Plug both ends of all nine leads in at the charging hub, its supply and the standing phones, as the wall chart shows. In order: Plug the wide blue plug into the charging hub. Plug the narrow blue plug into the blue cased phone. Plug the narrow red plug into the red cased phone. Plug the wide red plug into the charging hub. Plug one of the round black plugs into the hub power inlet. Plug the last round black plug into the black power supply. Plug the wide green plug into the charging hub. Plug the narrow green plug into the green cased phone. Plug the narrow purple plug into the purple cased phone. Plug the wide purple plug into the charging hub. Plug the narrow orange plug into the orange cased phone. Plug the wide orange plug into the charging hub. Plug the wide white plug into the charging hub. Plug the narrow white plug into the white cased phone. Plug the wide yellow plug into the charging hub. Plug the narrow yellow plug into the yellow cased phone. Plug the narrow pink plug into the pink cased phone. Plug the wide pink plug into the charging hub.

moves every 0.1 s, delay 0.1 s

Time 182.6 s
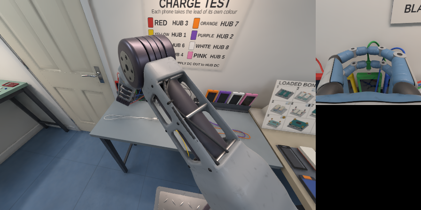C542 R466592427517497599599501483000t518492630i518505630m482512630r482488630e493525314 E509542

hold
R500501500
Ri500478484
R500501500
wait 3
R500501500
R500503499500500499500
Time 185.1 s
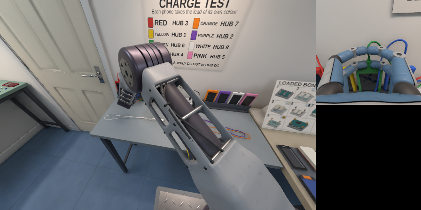C542 R466597427517497599599500483000t518491631i518505631m482512629r482489629e492529315 E509542

hold
Rm500479487
hold
R500501499t500514490i500479484m500480488r500520488
Rt500505494i500490491m500490493r500510493
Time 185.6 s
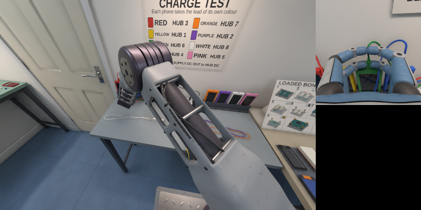C542 R466597427517497599599500483000t518491631i518505631m482511629r482489629e492529315 E509542

R500500498t500490500i500511498m500507500r500493499
R500500498t500479500i500525500m500519502r500481501
R499499496t500477501i500528501m500521502r500479502
R499498493t500485501i500520502
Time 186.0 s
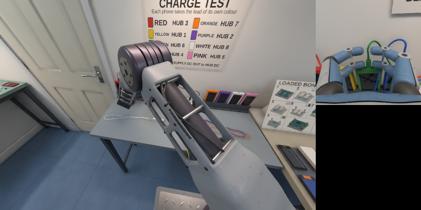C542 R466597426517497599599500483023t518478631i518518630m482521630r482479630e492528315 E509542

R497496484t500495500m500507500r500493500
R494490468i500502500m500501500
R491483455
R493483457
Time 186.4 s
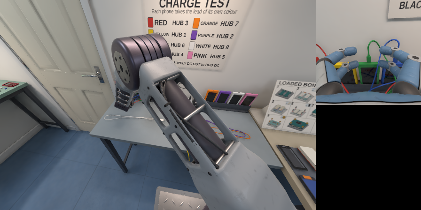C542 R464594417517497599599500483046t518469631i518531631m482532631r482469630e491524311 E509542

R495487468
R497493483
hold
hold
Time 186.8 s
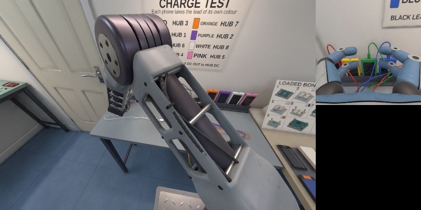C542 R462590406517497599599500483046t518469631i518531631m482531631r482469630e489516303 E509542

hold
B500501500
B500507500
B501518500
B501532500
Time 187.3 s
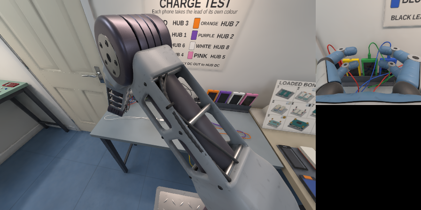C542 R462590406517497599599500483046t518469631i518531631m482531631r482469630e490516303 E509542

B501544500
B501554500
B502561500
B502567500
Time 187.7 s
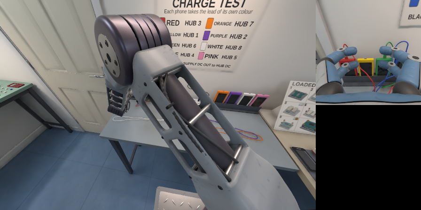C542 R462590406517497599599500483046t518469631i518531631m482531631r482469630e492516303 E509542

B502569500
B502569500
B502566500
B501561500
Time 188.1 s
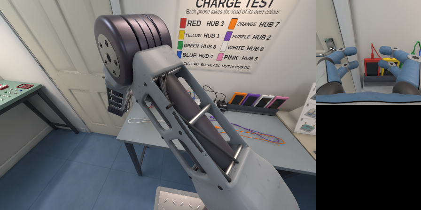C542 R462590406517497599599500483046t518469631i518531631m482531631r482469630e493516303 E509542

B501554500
B501544500
B501533500
B501520500
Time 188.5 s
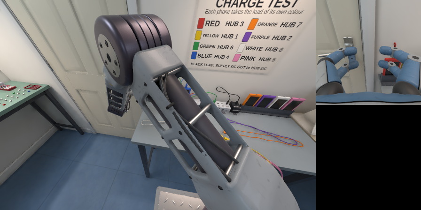C542 R462590406517497598599500483046t518469631i518531631m482531631r482469630e491516303 E509542

hold
hold
hold
hold
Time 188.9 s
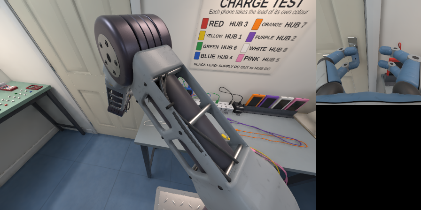C542 R462590406517497599599500483046t518469631i518531631m482531631r482469630e489516303 E509542

hold
R508500497496497504500
R517499494490494508500
R533499489484492514500
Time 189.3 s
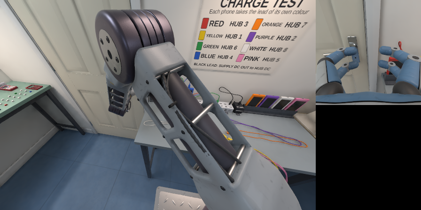C542 R464590405514501599599503486046t518469631i518531631m482531631r482469630e490515303 E509542

R544503487479492519500
R556505485477495522500
R561508485476498522500
R564510486477502520500
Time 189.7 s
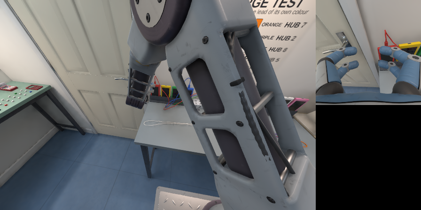C542 R482592400501530595596526490046t518469631i518531631m482531631r482469630e508497297 E509542

R565511487479506518500
R564512488480509516500
R564512488481510515500
R564513488482512514500
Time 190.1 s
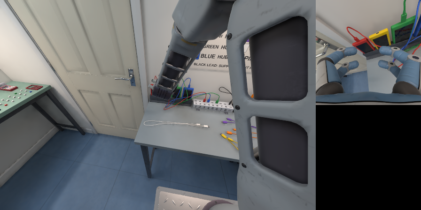C542 R511598393498558581584546469046t518469631i518531631m482531631r482469630e531485291 E509542

R565513488483513513500
R564514488483514513500
R564514488484515512500
R564515488484517511500
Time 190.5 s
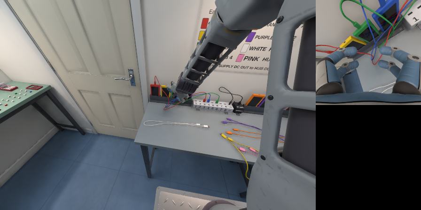C542 R534604388499574568569550447046t518469631i518531631m482531631r482469630e541482290 E509542

R564514487485517510500
R564516487485518510500
R565517486485518510500
R566518486484519509500
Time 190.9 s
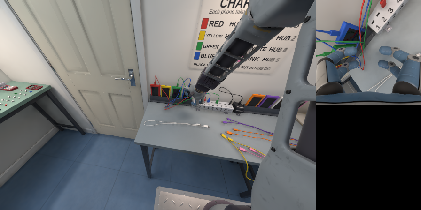C542 R559610383501586551545545423046t518469631i518531631m482531631r482469630e552483291 E509542

R566517485484519508500
R565516486483520507500
R564516486483520506500
R563516487482520505500
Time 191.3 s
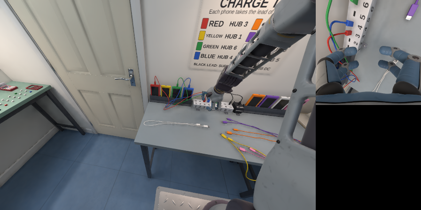C542 R585617377501596530517529406046t518469631i518531631m482531631r482468630e564487296 E509542

R563517486482521505500
R562517487481521503500
R561517487481520502500
R555518488487516501500
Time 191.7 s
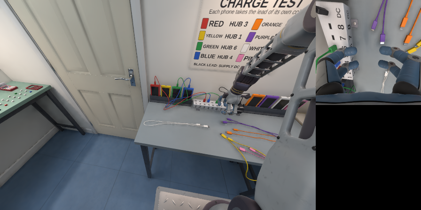C542 R610623370500600504488504401046t518469631i518531631m482531631r482468630e578496304 E509542

R548518489494512500500
R534517492498507499500
R521515496499504500500
R509511498
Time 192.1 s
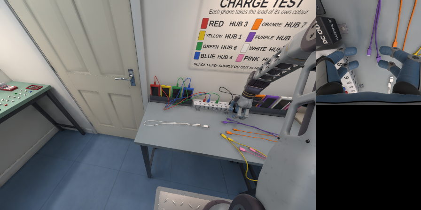C542 R627631366499600495473495404046t518469631i518531631m482531631r482468630e590505308 E509542

R504506499
R500503500
hold
hold
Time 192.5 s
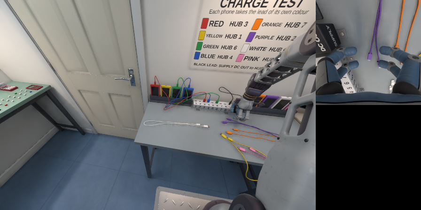C542 R629633366498600495472495404046t518469631i518531631m482531631r482468630e593508309 E509542

R500500500
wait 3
R499507499i500498500m500498500r500501500
R497513498t500504500i500495500m500495500r500505500
R496516498500499500500i500495500m500495500
R497514498t500504500i500495500m500495500r500505500
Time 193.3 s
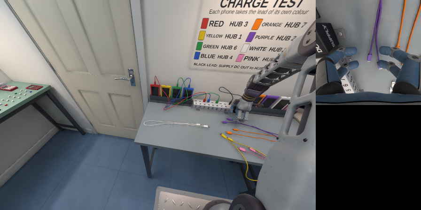C542 R628636365498600495472495404044t518469631i518530631m482529631r482469630e593509310 E509542

R498515498t500505500i500495500m500495500r500505500
R498514498500499500500i500495500m500495500r500505500
R499511499i500495500m500495500r500505500
R499508499t500502500i500495500m500495500r500505500
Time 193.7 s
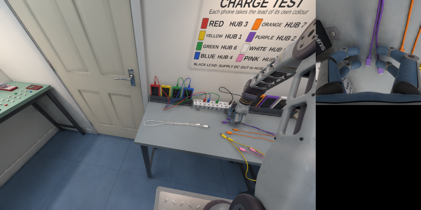C542 R627641364498600495474495404032t518476631i518524631m482523631r482476630e594511312 E509542

R500506500t500503500i500495500m500495500r500505501
R500505500t500503500i500495500m500495500r500505500
R500505501t500504500i500500501m500495500r500505500
Rt500504500m500495500r500505500
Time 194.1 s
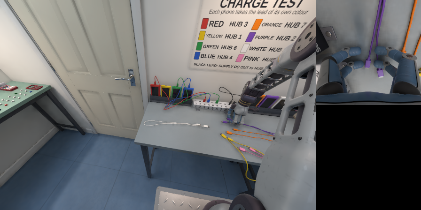C542 R627643364499600495474495404026t518479631i518520630m482519631r482481631e594512313 E509542

Rt500504500m500500501r500505500
Rt500504500m500501500r500505500
Rt500504500m500500499r500505500
Ri500500501m500499500r500505500
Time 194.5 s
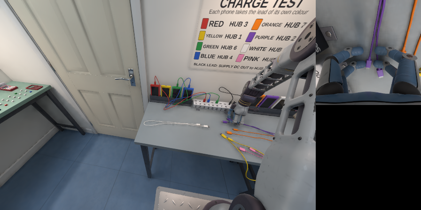C542 R627643364499600495474494404022t518483631i518521630m482519631r482487631e594512313 E509542

Rt500503500i500500501m500500501r500505500
Rt500503500r500505500
Rt500503500i500501501r500505500
Rt500503500r500505500
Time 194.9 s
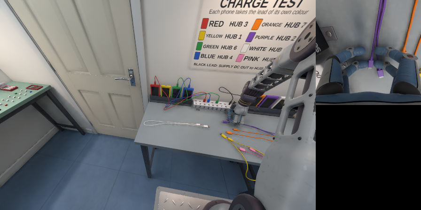C542 R627643364499600495474494404018t518487630i518521630m482520630r482492631e594512313 E509542

Rt500503500r500499500
Rt500503500
Rt500503500i500501501
Rt500503500
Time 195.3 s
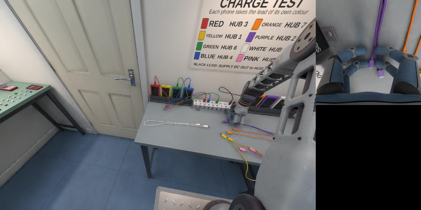C542 R627643365498600495474495404015t518491630i518522629m482520630r482493631e594512313 E509542

Rt500503500
Rt500503500
hold
Rt500502500
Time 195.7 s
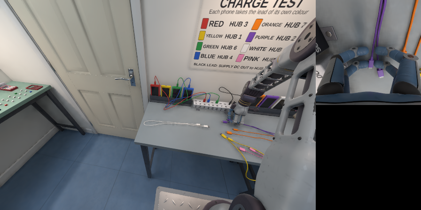C542 R627643364498600495474494404011t518494630i518522629m482520630r482493631e594512313 E509542

Rt500503500
hold
Rt500503500
Rt500500499i500498500m500497499r500503498
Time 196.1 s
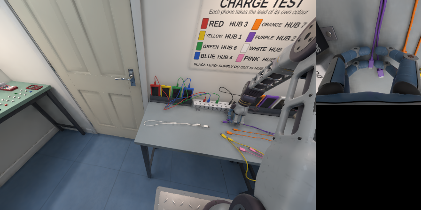C542 R627643364498600495474494404008t518498630i518522629m482520630r482493631e594512313 E509542

Rt500505495i500489496m500488495r500512493
Rt500509492i500481492m500480490r500519487
Rt500511491i500480490m500478488r500520485
Rt500509494i500485492m500478489
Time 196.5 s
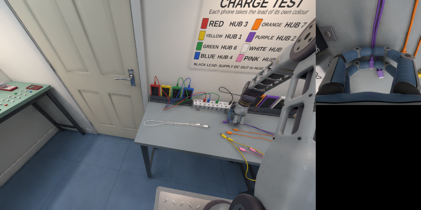C542 R627643364498600495474494404000t518501627i518515627m482519628r482495629e594512313 E509542

Ri500484492r500520486
hold
R500501501t500509493m500477489
R502493501502499498500t500510493r500520485
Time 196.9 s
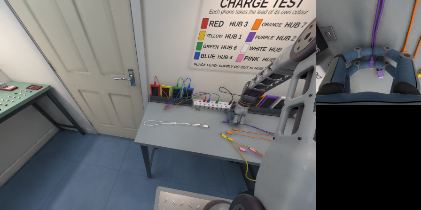C542 R627643364498600495474495404000t518501628i518515628m482519629r482495630e594512313 E509542

R506483502505497495500
R511473504510490490500i500483490m500477487r500522483
R516470506514482485500t500511491m500476487
R522468508516478482500
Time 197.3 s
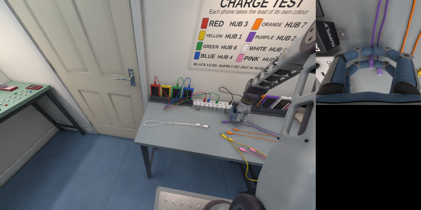C542 R630636366508600504483506402000t518502629i518515629m482518630r482495631e592507309 E509542

R527468509516478481500
R533466510516479480500i500482489
R536465510517480479500t500511491
R541464511517480479500
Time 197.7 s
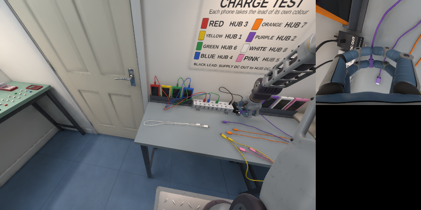C542 R645621371530588535522530407000t518502629i518515629m482518630r482495631e589495297 E509542

R543464512517480478500r500523482
R546464512516481477500
R547463512516482476500i500485491
R545466512516482476500m500476486
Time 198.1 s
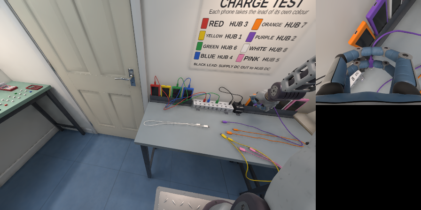C542 R660607376540569560552536423000t518503628i518513628m482518630r482495631e593494292 E509542

R542470512516482477500
R528481508511488484500
Rt500510492
hold
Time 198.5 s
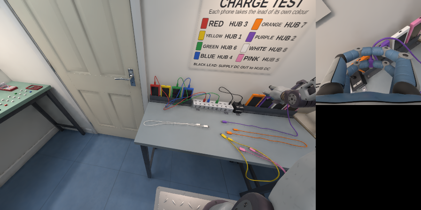C542 R674596380541546578575531442000t518503628i518513628m482518630r482495631e602497289 E509542

Rt500509492i500485491
R500500500500500500500t500505496i500491495m500482491r500518488
R500499500500499499500t500501498i500497498m500487494r500513492
R501498500502496496500t500497501i500504501m500494498r500507497
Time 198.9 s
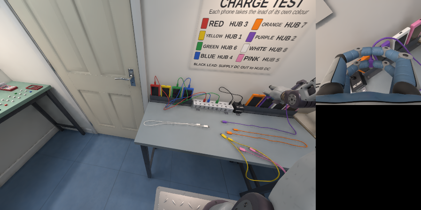C542 R674596380541546579575531442000t518503628i518513628m482518630r482495631e602497289 E509542

R504497500505492492500t500496501i500505501m500495498r500506497
R512492501508489487500m500495499
R519487503511486483500t500501499i500498499m500490496r500510494
R523485505513485480500t500508494i500488494m500482490r500518487
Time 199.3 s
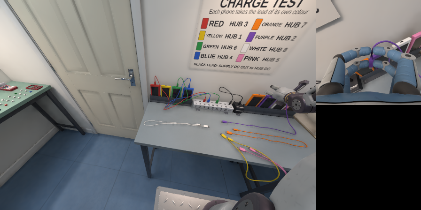C542 R677593381537534586585525454003t518499629i518518629m482518631r482494632e606499288 E509542

R524487507514485480500t500513490i500481489m500475484r500524481
R520493509513486482500t500510492i500484491m500476485
R514501510512488484500t500505497i500491496m500481490r500518487
R508506510509490488500t500501500i500498500m500487495r500513492
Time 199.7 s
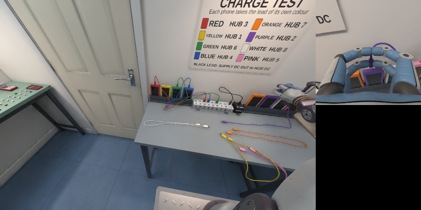C542 R685589385524510597597507475000t518503627i518513626m482518631r482495632e618510288 E509542

R505508509506493492500t500497502i500504502m500494498r500507496
R502506505t500496502i500506502m500495498r500506497
R500506502502499499500
R500503500t500502499i500498499m500490495r500510494
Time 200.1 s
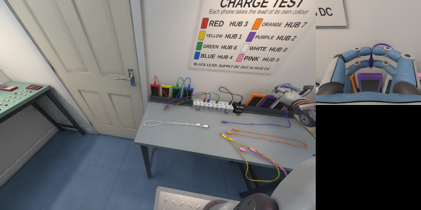C542 R686591388517501599599499483002t518499629i518517628m482518631r482495632e624520291 E509542

R500504501t500508494i500488494m500482490r500517487
Rt500513491i500480489m500475485r500523481
R500501500i500484491m500476485
R500501500t500505497i500491496m500481490r500518487
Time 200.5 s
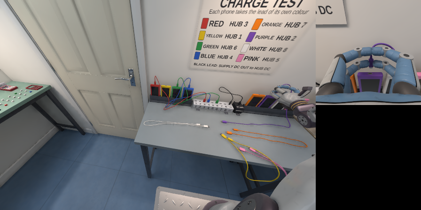C542 R686592388517500599599499483000t518503627i518513627m482518631r482495632e625521291 E509542

Rt500500499i500497499m500488494r500513491
Rt500496502i500504502m500494498r500507496
Rt500496502i500505503m500495498r500506497
Ri500505502
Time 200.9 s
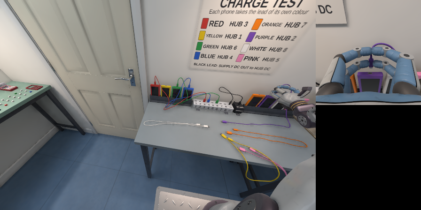C542 R686592388517500599599499483000t518500628i518515628m482518631r482495632e625521292 E509542

Rt500502499i500498499m500490496r500510494
Rt500508494i500488493m500482490r500517487
Rt500513491i500481489m500476485r500523481
Rt500510493i500484491
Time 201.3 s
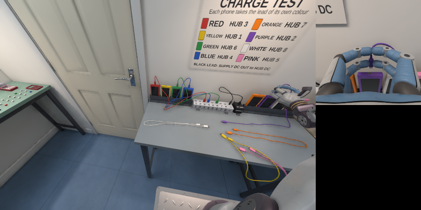C542 R686592388517500599599499483000t518502627i518514627m482518631r482495632e625521292 E509542

Rt500505497i500491496m500482490r500518487
R500499500t500501499i500497499m500488494r500512492
R500496500t500497502i500503502m500495498r500506497
R500492500t500497502i500504502
R500489500
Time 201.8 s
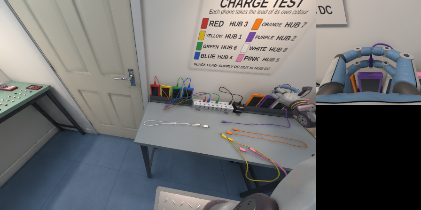C542 R686592388517500599599499483000t518502628i518515628m482518631r482495632e625521291 E509542

R500490498497502502500t500502499i500497499m500490496r500510494
R499492496494506505500t500508494i500488493m500482490r500517487
R497496493490511510500t500512490i500481488m500476484r500524480
R495501491486516514500t500510492i500484490m500476485r500523481
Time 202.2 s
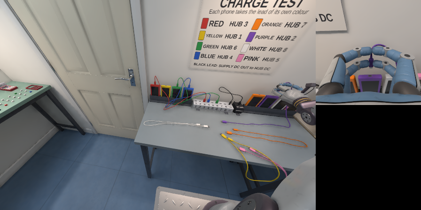C542 R686588387520504598598501480000t518502628i518515628m482518631r482495632e622516290 E509542

R492506488484519517500t500506496i500490495m500482490r500518486
R488512488483519518500t500501499i500497499m500487494r500513491
R486520487483519519500t500496502i500504502m500494498r500507496
R485524488483519520500t500496502i500505502m500495498r500505497
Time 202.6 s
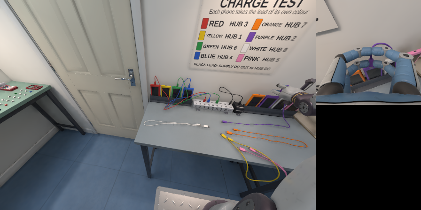C542 R684591382538529587588515456000t518503627i518514627m482518631r482495632e610503288 E509542

R483529487484519520500
R483532487484518520500t500502499i500498499m500490496r500510494
R482536487484518521500t500508494i500488494m500482490r500517487
R482536487484519521500t500512491i500481489m500476485r500523481
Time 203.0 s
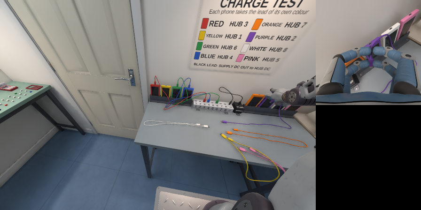C542 R678603376546559566568525431002t518499629i518518629m482518631r482495632e602498290 E509542

R482536487484519520500i500484491
R483536487485519520500t500506496i500490495m500481489r500518486
R484536489485519521500t500502499i500496499m500487494r500513492
R486534489486520521500t500498502i500503502m500494497r500506496
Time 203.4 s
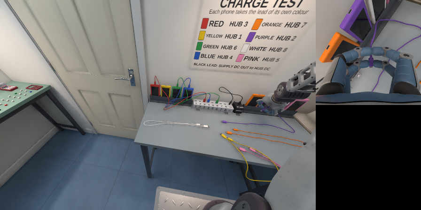C542 R670619370540583540540523411000t518502627i518514627m482518631r482495632e600501296 E509542

R488532490486520520500t500497502i500504502m500495498r500505497
R490529490487521520500
R493525493489520519500t500502499i500497499m500490495r500509494
R496520494491518518500t500508495i500488494m500482490r500517488
